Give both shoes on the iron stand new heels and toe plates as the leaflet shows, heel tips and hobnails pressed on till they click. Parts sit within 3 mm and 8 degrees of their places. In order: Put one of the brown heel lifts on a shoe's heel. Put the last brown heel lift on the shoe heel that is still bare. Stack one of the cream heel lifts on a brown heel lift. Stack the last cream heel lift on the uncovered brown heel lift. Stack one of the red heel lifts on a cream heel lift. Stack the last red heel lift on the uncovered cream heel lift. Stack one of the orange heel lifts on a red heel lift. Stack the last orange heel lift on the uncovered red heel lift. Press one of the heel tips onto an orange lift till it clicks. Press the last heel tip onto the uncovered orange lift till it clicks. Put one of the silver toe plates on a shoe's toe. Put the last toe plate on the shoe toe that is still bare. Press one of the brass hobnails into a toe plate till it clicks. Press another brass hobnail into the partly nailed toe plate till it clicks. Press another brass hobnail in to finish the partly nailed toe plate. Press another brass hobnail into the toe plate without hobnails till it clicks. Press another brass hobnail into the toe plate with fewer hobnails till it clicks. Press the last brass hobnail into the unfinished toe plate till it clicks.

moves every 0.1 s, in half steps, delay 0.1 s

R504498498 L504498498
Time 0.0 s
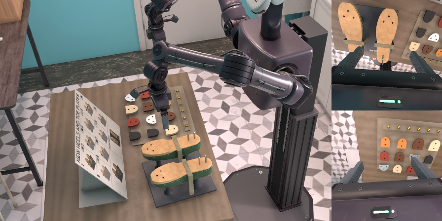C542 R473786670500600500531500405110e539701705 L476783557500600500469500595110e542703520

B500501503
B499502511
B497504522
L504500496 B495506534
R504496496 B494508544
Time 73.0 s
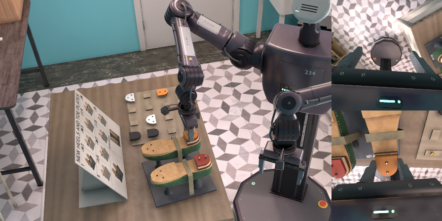C542 R501814563500600500473500596048e499715631 L572783479500600500410500543110e644703502

hold
hold
R502498502500500500511
hold
hold
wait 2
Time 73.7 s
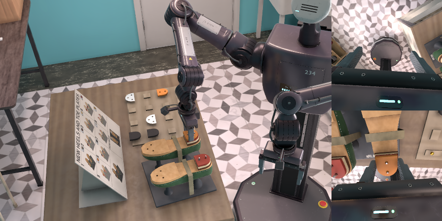C542 R501814563500600500473500596056e499715631 L572783479500600500410500543110e644703502

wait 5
R504498502
hold
hold
hold
R504486502
R502472504
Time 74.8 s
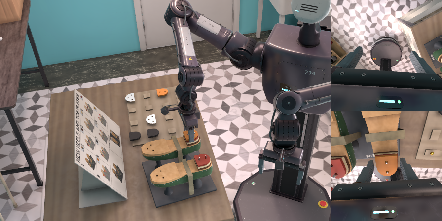C542 R501814563500600500473500596059e499715631 L572783479500600500410500543110e644703502

R497458520
R491450543500502500503
R483462571e550480566
R476486593500504500500e563476571
R473502598
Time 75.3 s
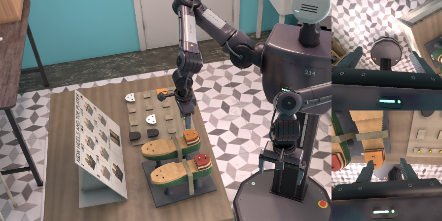C542 R498804574500600500474500597062e508711642 L572783479500600500410500543110e644703502

R473512598500502500500
R473518596502504502500e551504550
R473522596502504502500e541524551
R473526596e537522545
R473530596500502500500e536520537
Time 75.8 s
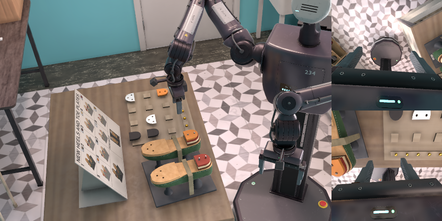C542 R490809601500600500477500597062e525710659 L572783479500600500410500543110e644704502

R475532595500504500500e530522530
R478534593502504500500e525512520
R476536591502504502500e517502509
R476540589e510502507
R476544589500504500500e500506504
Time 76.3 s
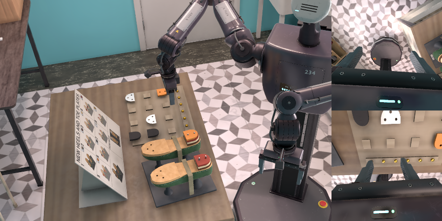C542 R483820627500600500480500598062e534713667 L572783479500600500410500543110e644704502

R476546589e492506499
R474544588502502502500e486502495
R476540589502504502500
R476538589
R476536589500502502500
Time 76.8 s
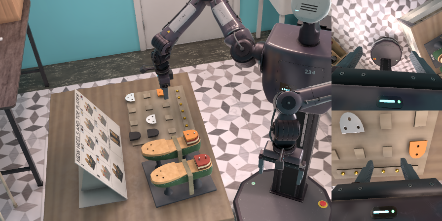C542 R475832651500600500483500599062e533715667 L572783479500600500410500543110e644703502

R478534583500502500500
R481528573500504500500
R486520553
R492510532
R499502514
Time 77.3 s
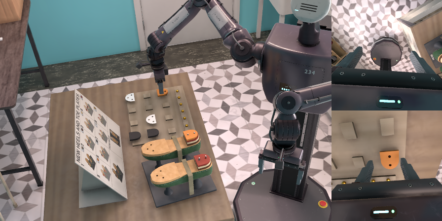C542 R470840670501600499485501599062e527720667 L572783480500600500410500543110e644703502

hold
R502498500
hold
R502500500
R502508500
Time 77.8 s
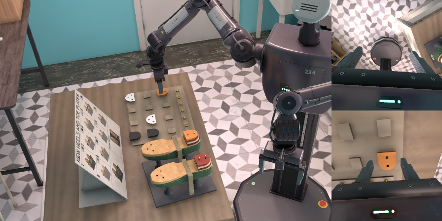C542 R469841671500600500485500599062e527720667 L572783479500600500410500543110e644703502

R502516500
R502520502
R502524502
R502522502
R502516502e496516504
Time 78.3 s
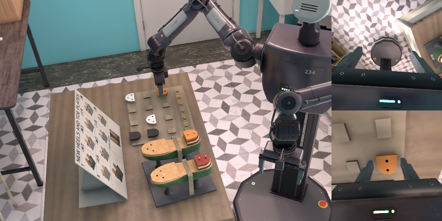C542 R469846671500600500485500599062e525723667 L572783479500600500410500543110e644703502

R504508500
hold
hold
R502498500500500500475
hold
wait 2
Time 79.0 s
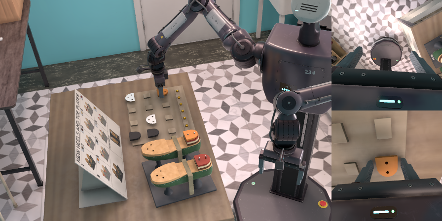C542 R469848671501600500485500599062e524725667 L572783479500600500410500543110e644704502

hold
hold
hold
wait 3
R502486500
R504472498
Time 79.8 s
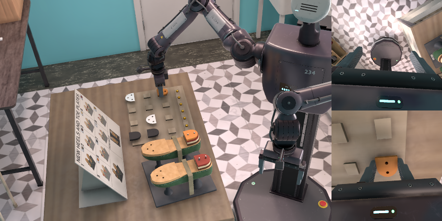C542 R469848671501600500485500599048e524725667 L572783479500600500410500543110e644704502

R509454487500498500500
R514440469
R522440445500498500500
R529444426500498500500
R532450416500498500500e526476500
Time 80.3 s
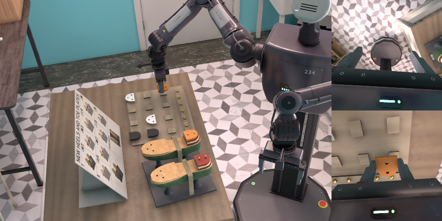C542 R472836664500600500484500599048e530717667 L572783479500600500410500543110e644704502

R532454412500498500500e522484500
R532460410498498500500
R534462410498496498500
R534462408
R534464408500498500500
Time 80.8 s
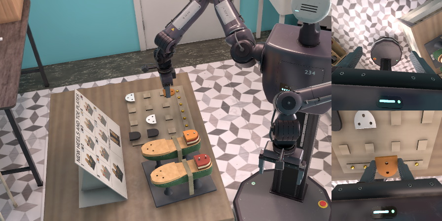C542 R480823639500600500481500598048e536711666 L572783479500600500410500543110e644704502

R534464408500498500500
R536464408e478520504
R536466408498496500500e465538508
R534466408e456530497
R534464410e449508476
